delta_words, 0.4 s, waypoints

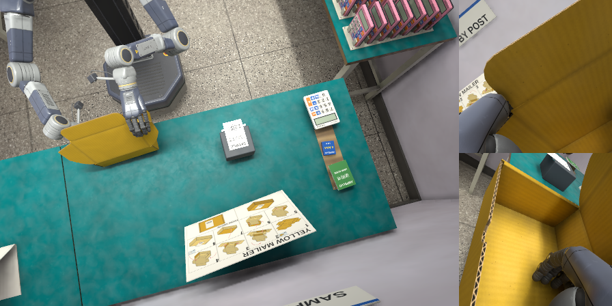R -478 1133 268, 3 100 -2, 99 -3 -16, 67, tips 15 5 125, 19 84 124, 4 88 125, -13 90 122, -28 91 108. L -339 976 297, 4 93 -37, -24 37 90, 70, tips 15 -4 124, 20 -88 125, 4 -90 125, -13 -90 122, -27 -92 108. Base. Camera 1937, 0 98 19, 100 0 0

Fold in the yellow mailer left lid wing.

R left 4 down 23 away 2 tipaway 1 tipleft 3 open 5t500501500i502510501m499502501r500500500l500500500 L left 20 down 12 near 26 tipaway 2 cw 2 tipright 2 close 1t500500500i502501500m500501500l500501500 B500500499
